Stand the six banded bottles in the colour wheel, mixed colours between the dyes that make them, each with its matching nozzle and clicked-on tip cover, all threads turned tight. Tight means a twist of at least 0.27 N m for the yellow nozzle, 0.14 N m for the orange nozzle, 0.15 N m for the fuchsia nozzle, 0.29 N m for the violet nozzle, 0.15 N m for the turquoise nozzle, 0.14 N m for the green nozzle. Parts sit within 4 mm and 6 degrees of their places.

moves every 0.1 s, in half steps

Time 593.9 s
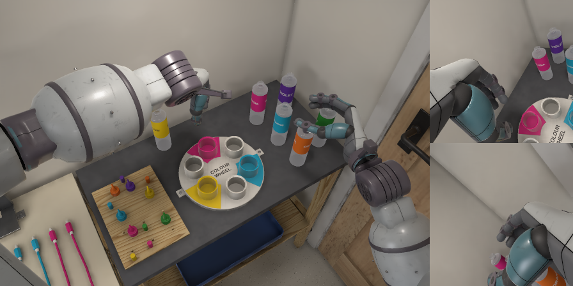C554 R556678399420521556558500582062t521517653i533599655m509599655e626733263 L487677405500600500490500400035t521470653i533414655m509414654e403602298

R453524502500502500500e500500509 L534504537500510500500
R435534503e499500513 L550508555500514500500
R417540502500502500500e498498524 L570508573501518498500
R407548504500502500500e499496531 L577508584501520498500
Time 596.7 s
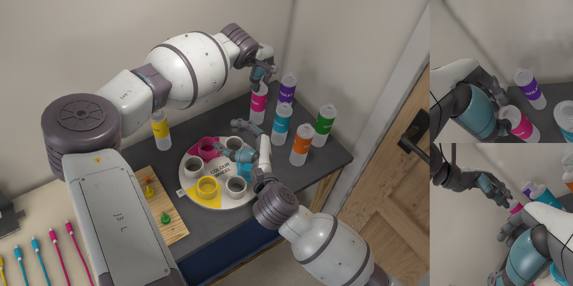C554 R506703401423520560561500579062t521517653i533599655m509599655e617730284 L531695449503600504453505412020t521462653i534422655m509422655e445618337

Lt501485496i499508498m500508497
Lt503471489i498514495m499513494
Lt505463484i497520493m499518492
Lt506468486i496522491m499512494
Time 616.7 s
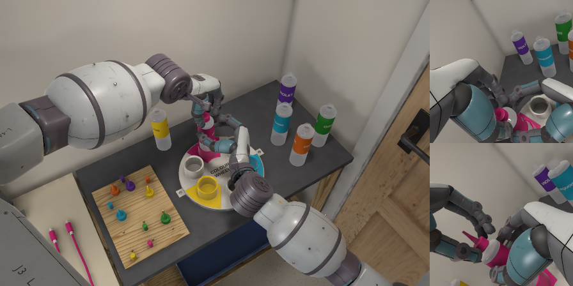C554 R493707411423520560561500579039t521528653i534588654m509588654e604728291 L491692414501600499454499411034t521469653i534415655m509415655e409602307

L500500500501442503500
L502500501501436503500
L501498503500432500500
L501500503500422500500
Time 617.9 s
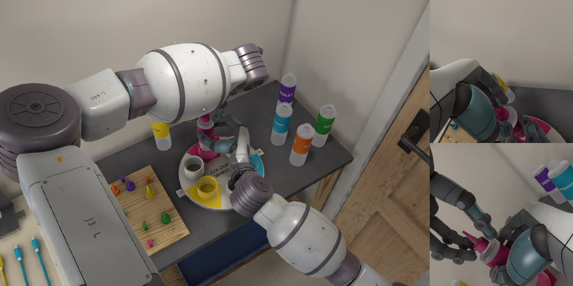C554 R493707411423520560561500579039t522528653i534588654m509588654e604728291 L491692415501600502596499471032t522468653i534416655m509416655e433605330

L500500500496440503500t500494500i500509500m500509500
L500500500496466503500t500495500i500506500m500505500
L501502498499486502500t500496500i500506500m500506500
Lt500499499i500501499m500502499
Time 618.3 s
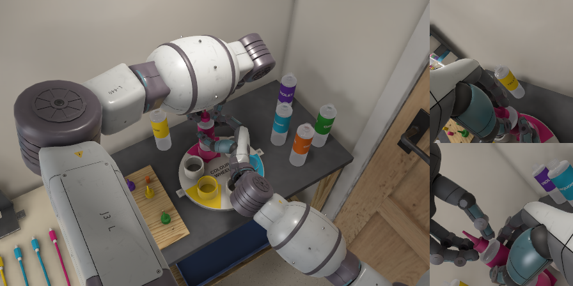C554 R493707411423520560561500579039t522528653i534588654m509588654e604728291 L491692415500600501600500492021t521463654i534423655m509421655e439607334

L501502498500504500500t501486496i499507498m499508497
L501502498498522499500t503472490i498512495m499514493e490488492
L500500500500542500500t504465486i497516494m499518492
L500498500500566500500t503470489i498513495m499516493
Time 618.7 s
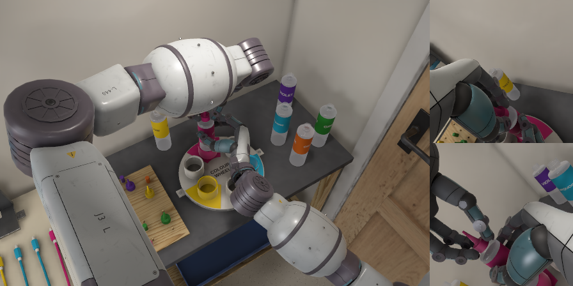C554 R493707411423520560561500579039t522528653i534588654m509588654e604728291 L491692415500600501596500473016t523460652i534426654m509422654e437605332

L499502497500584500500t503468487i497515495m499518492e436478454
L499498497501594498500t502469488i497514495
L499500497502596496500t502470488e425484438
L501498498502596496500t502472489i498513495m499516493
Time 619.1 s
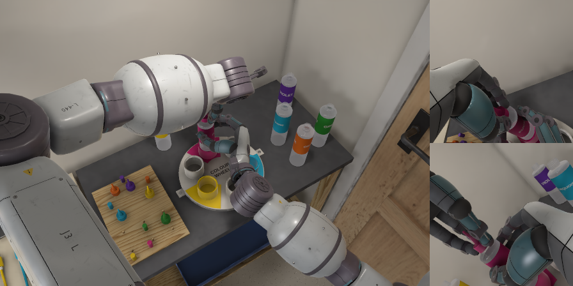C554 R493707411423520560561500579039t522528653i534588654m509588654e604728291 L491692415500600500561500420016t522460653i533426654m509422654e425602323

L501498498502596496500t501473490i498512496m499515494e429496434
L499498497502596496500t501475491i498511496
L499498497502594496500t501476491e448498444
L499500497500586496500t501477492i498510497m499514494e466484458
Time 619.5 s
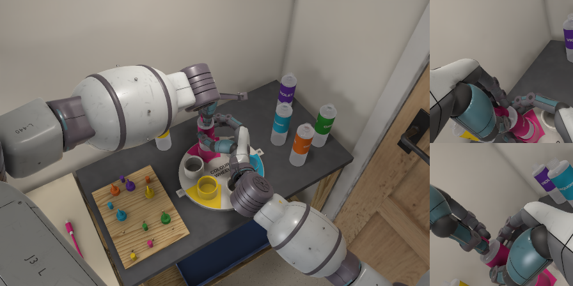C554 R493707411423520560561500579039t522528653i534588654m509588654e604728291 L491692414499600500499500400016t522460652i533426654m509422654e413601311

L501498498500574496500e482476474
L500500500500566496500
L500500500499560497500
L497500501499556497500t500478493
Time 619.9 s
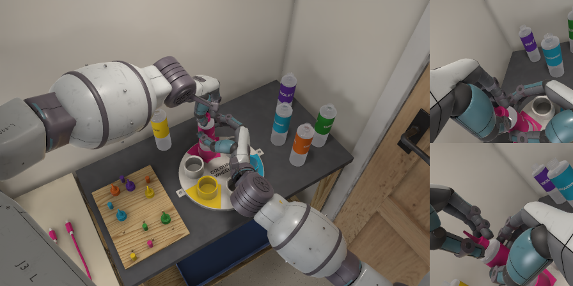C554 R493707411423520560561500579039t522528653i534588654m509588654e604728291 L491693414499600499455499411016t522461653i533426654m509422654e410599308

L497498501501554498500m499513495e495518497
L497500501501554498500t500478493i499509497e497524501
L500498500501556498500t500479493i499508497m499512495
L500500500498558499500
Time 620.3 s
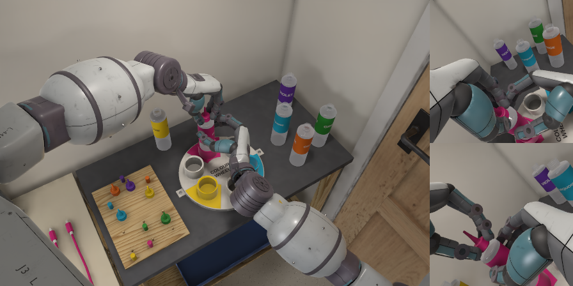C554 R493707411423520560561500579039t522528653i534588654m509588654e604728291 L491692414500600500429500430016t522461653i533427654m509423654e409604308

L498500499498560499500
L497500501500570500500t501478493m500513495e520554527
L497500501500578500500
L499500502500588500500t501477492i499509497e552542556
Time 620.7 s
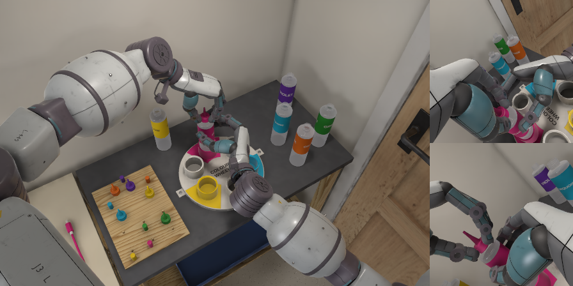C554 R493707411423520560561500579039t522528653i534588654m509587654e604729291 L490693414500600500403500478016t522461653i533427654m509422655e413616312

L499498502500592500500
L499500502499596502500e580520574
L499502502499596502500
L501500503499598502500t500479493i498508498e598502575
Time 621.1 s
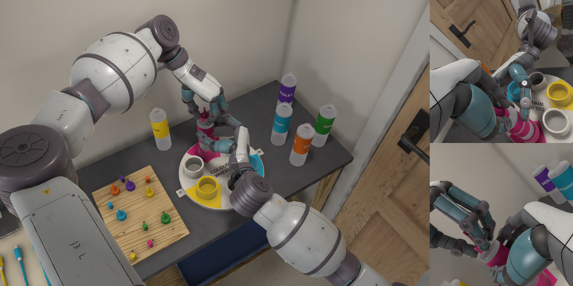C554 R493707411423520560562500579039t522528653i534588654m509587654e604728291 L490693414501600501409501542016t524461653i534426654m509423655e426622325

L499502502498596504500
L499500502500596504500
L499504502499596506500t495479493i498510496m499510495e591492555
L499500502499584506500t493480493m499508496
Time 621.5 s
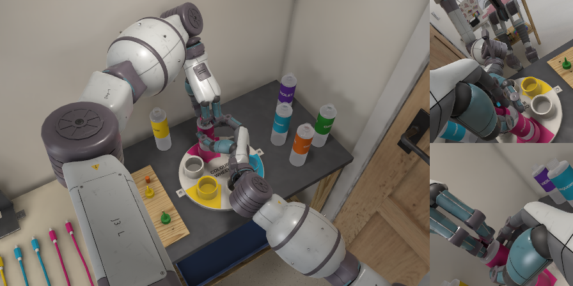C554 R493707411423520561562500579039t522528653i534588654m509587654e603728290 L490693415502600501454500589015t529460653i534424655m508426653e444622337

L499500502499564506500t491481494m500507497
L497498501500538504500t490479493i498512496m501507497
Lt489477491i498513495m501509496
Ri499489498m500490497
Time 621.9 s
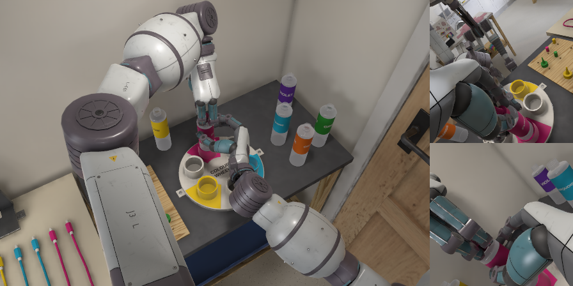C554 R493707411423520561562500578039t522527653i534587654m509586653e603729290 L490693415500600500474500597014t530459653i534424654m508426653e451621340

L498500499t487478492i498513496m500508497
Lt486479492
Rt500514497i499494499m500495499 Lt493488496i499507498m500504498
Rt500501500i500499500m500499500 Lt500499500i500501500m500501500
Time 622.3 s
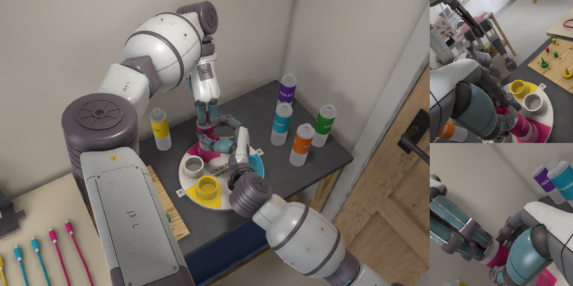C554 R493707411423520561562500578040t522526653i534587654m509587653e603729290 L490693415500600500474500597014t530459653i534424655m508426653e451621340

Rt500499500i500501500m500501500 Lt500501500i500499500m501500500
Lm501499500
Rt500501500i500501500m500501500 Lt498500500i500499500m500498500
Rt500501500i500501500m500501500 L500500500500502500500t498500500m500498500
